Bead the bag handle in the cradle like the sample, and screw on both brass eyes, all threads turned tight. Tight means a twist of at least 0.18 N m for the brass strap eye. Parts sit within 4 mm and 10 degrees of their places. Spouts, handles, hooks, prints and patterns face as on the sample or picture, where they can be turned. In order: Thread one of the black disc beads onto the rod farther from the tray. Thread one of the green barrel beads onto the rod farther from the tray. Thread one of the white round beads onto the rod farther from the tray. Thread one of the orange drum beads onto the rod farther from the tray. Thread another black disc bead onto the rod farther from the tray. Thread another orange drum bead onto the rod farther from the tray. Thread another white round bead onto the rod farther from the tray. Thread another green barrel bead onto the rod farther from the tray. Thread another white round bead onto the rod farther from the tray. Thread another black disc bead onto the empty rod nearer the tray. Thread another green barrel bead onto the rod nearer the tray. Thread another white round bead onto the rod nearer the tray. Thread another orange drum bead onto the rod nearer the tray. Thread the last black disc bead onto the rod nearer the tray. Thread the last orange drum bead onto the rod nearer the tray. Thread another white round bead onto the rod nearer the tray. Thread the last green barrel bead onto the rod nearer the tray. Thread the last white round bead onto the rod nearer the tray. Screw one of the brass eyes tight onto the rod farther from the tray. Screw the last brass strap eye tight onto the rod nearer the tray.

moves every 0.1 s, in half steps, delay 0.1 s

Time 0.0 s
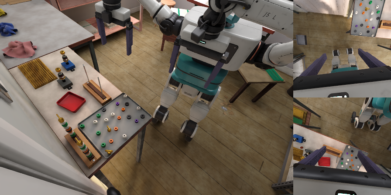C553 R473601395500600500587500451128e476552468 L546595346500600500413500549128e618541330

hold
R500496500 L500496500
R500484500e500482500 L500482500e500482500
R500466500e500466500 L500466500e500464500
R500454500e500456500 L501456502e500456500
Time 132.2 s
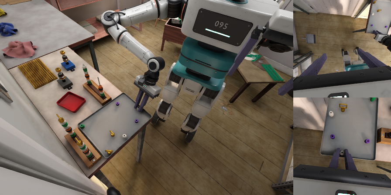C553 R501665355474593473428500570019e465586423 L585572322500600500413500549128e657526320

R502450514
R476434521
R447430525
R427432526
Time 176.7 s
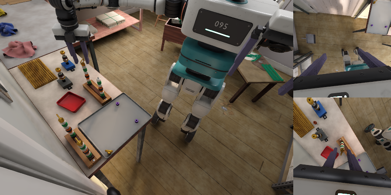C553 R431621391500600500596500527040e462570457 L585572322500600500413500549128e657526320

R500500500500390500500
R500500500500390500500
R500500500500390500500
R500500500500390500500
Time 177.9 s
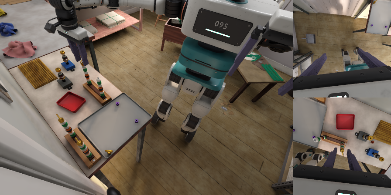C553 R431621391500600500406500535040e462571457 L585572322500600500413500549128e657526320

R500500500500390500500
R500500500500390500500
R500500500500390500500
R500500500500392500500
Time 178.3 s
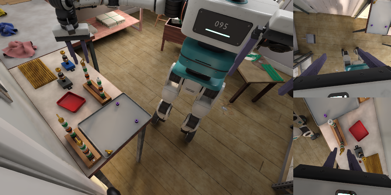C553 R431621391500600500412500453040e462570457 L585572322500600500413500549128e657526320

R500500500500392500500
R500500500500390500500
R500500500500390500500
R500500500500390500500
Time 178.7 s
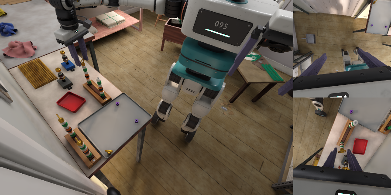C553 R431621391500600500475500403040e462570457 L585572322500600500413500549128e657526320

R500500500500392500500
R500500500500392500500
R500500500500390500500
R500500500500396500500
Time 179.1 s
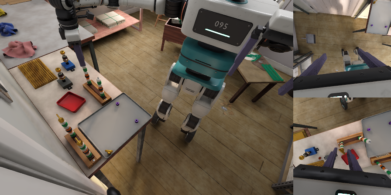C553 R431621391500600500555500417040e462571457 L585572322500600500413500549128e657526320

R500500500500432500500
hold
hold
R500500500501500502500
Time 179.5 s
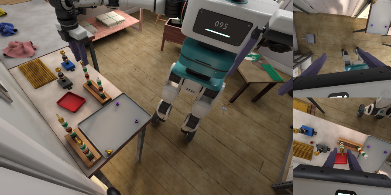C553 R431621391500600500584500446040e462571457 L585572322500600500413500549128e657526320

hold
R500500500500500500460
hold
hold
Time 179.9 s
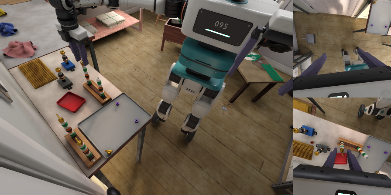C553 R431621391500600500584500446038e462571457 L585572322500600500413500549128e657526320

hold
hold
hold
R500500500500506500500
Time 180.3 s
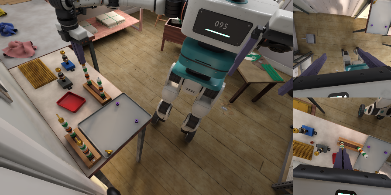C553 R431621391500600500584500446003e462571457 L585572322500600500413500549128e657526320

R500500500500542500500e498492501
R500500500500584500500
R500500500500604500500
R500500500500610500500
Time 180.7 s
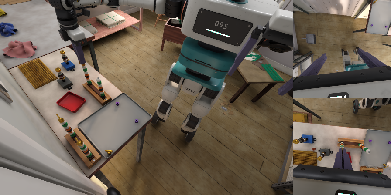C553 R431621391500600500554500416003e462570457 L585572322500600500413500549128e657526320

R500500500500610500500
R500500500500608500500
R500500500500610500500
R500500500500610500500
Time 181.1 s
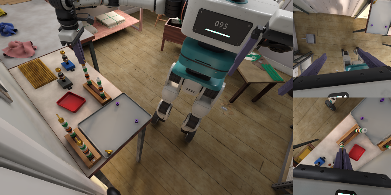C553 R431621391500600500473500404003e462571457 L585572322500600500413500549128e657526320

R500500500500610500500
R500500500500610500500
R500500500500608500500
R500500500500608500500e500496503
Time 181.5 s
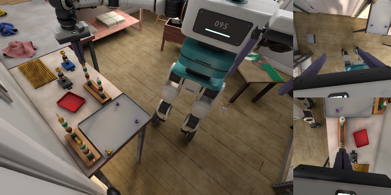C553 R431621391500600500410500456003e462571457 L585572322500600500413500549128e657526320

R500500500500610500500
R500500500500610500500
R500500500500610500500
R500500500500610500500
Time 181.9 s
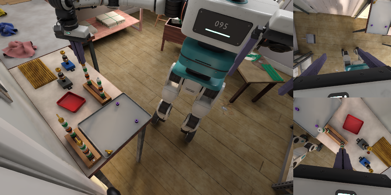C553 R431621391500600500407500537003e462571457 L585572322500600500413500549128e657526320

R500500500500608500500
R500500500500608500500
R500500500500610500500
R500500500500610500500
